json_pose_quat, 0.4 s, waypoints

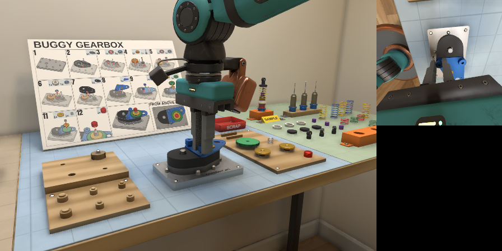R 457 2 867, 0 0 -100, 98 -21 0, 16. Camera 132 411 1044, 64 -73 -26, -75 -66 0
{"arm": {"position": [0.457, 0.002, 0.867], "rotation": [0.000, -0.778, -0.628, -0.001], "gripper": 0.016}}

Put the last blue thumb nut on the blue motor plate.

{"arm": {"position": [0.457, 0.001, 0.865], "rotation": [-0.001, -0.978, -0.207, -0.001], "gripper": 0.000}}
